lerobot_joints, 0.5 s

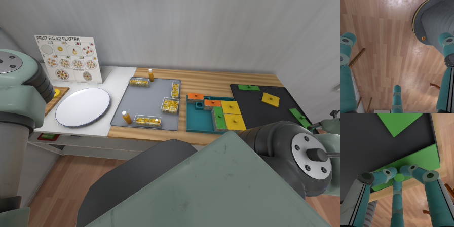R joints 109 128 -107 53 -127 97 -100, -92 -797 28, 0 0 -100, -100 5 0, 9, tips 0 -9 146, 12 7 146, -13 8 146. L joints 98 -19 70 131 23 128 109, 300 378 274, 0 0 -100, 0 -100 0, 142, tips 0 82 147, 71 -41 147, -71 -41 147. Torso joints 380. Base. Head -31 54. Camera 85 -41 584, 50 -30 -81, -52 -85 0
{"right_j1.pos": 108.5, "right_j2.pos": 127.6, "right_j3.pos": -107.1, "right_j4.pos": 52.7, "right_j5.pos": -127.4, "right_j6.pos": 97.5, "right_j7.pos": -99.7, "right_grip.pos": 7, "right_thumb_x.pos": 0.0, "right_thumb_y.pos": -9.0, "right_thumb_z.pos": 145.6, "right_index_x.pos": 12.4, "right_index_y.pos": 6.9, "right_index_z.pos": 145.6, "right_middle_x.pos": -12.6, "right_middle_y.pos": 7.6, "right_middle_z.pos": 145.9, "left_j1.pos": 97.8, "left_j2.pos": -18.6, "left_j3.pos": 69.6, "left_j4.pos": 131.1, "left_j5.pos": 23.5, "left_j6.pos": 127.6, "left_j7.pos": 108.5, "left_grip.pos": 100, "left_thumb_x.pos": 0.0, "left_thumb_y.pos": 82.0, "left_thumb_z.pos": 146.6, "left_index_x.pos": 71.1, "left_index_y.pos": -41.1, "left_index_z.pos": 146.5, "left_middle_x.pos": -71.1, "left_middle_y.pos": -41.1, "left_middle_z.pos": 146.5, "t1.pos": 379.6, "forward.pos": 0.0, "left.pos": 0.0, "turn_left.pos": 0.0, "pan.pos": -31.3, "tilt.pos": 54.3}

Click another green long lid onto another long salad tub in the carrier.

{"right_j1.pos": 100.9, "right_j2.pos": 130.0, "right_j3.pos": -101.7, "right_j4.pos": 70.4, "right_j5.pos": -127.2, "right_j6.pos": 102.2, "right_j7.pos": -93.7, "right_grip.pos": 6, "right_thumb_x.pos": 0.0, "right_thumb_y.pos": 10.3, "right_thumb_z.pos": 134.3, "right_index_x.pos": -11.6, "right_index_y.pos": -6.1, "right_index_z.pos": 128.6, "right_middle_x.pos": 13.3, "right_middle_y.pos": -7.3, "right_middle_z.pos": 128.0, "left_j1.pos": 97.8, "left_j2.pos": -18.6, "left_j3.pos": 69.6, "left_j4.pos": 131.0, "left_j5.pos": 23.5, "left_j6.pos": 127.7, "left_j7.pos": 108.6, "left_grip.pos": 100, "left_thumb_x.pos": 0.0, "left_thumb_y.pos": 82.0, "left_thumb_z.pos": 146.6, "left_index_x.pos": 71.1, "left_index_y.pos": -41.1, "left_index_z.pos": 146.5, "left_middle_x.pos": -71.1, "left_middle_y.pos": -41.1, "left_middle_z.pos": 146.5, "t1.pos": 379.4, "forward.pos": -0.1, "left.pos": -0.1, "turn_left.pos": 0.0, "pan.pos": -31.3, "tilt.pos": 54.3}
